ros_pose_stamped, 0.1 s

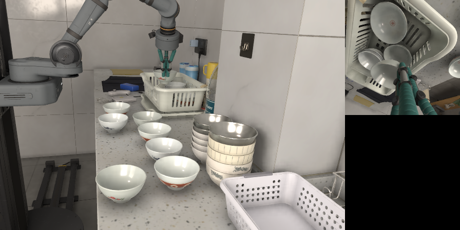R 615 50 184, 9 36 -93, -20 -91 -37, 6. Camera 301 -1156 394, 27 91 -31, 96 -27 5
pose: {position: {x: 0.6151, y: 0.0502, z: 0.1837}, orientation: {x: -0.976, y: 0.105, z: -0.024, w: 0.188}}
gripper: {position: 0.0064}

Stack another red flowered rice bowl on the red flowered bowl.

pose: {position: {x: 0.6149, y: 0.0500, z: 0.1429}, orientation: {x: -0.976, y: 0.105, z: -0.026, w: 0.191}}
gripper: {position: 0.0002}
